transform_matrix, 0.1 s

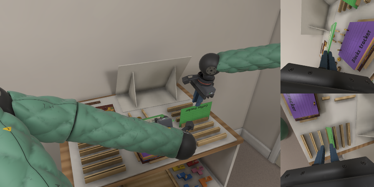R 799 -206 175, 23 0 -97, 97 1 23, 16. L 727 40 167, 93 0 -37, -37 0 -93, 3. Base. Camera 151 321 702, 80 -31 -52, -37 -93 -1
right matrix: -0.009 0.974 0.226 0.799 1.000 0.009 0.002 -0.206 0.000 0.226 -0.974 0.175; gripper: 0.016
left matrix: 0.000 -0.372 0.928 0.727 -1.000 0.000 0.000 0.040 0.000 -0.928 -0.372 0.167; gripper: 0.003
base: 0.000 0.000 0.000

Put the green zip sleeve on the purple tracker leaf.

right matrix: -0.009 0.996 0.090 0.819 1.000 0.009 0.002 -0.231 0.001 0.090 -0.996 0.178
left matrix: -0.001 -0.214 0.977 0.713 -1.000 -0.006 -0.002 0.019 0.006 -0.977 -0.214 0.134; gripper: 0.000
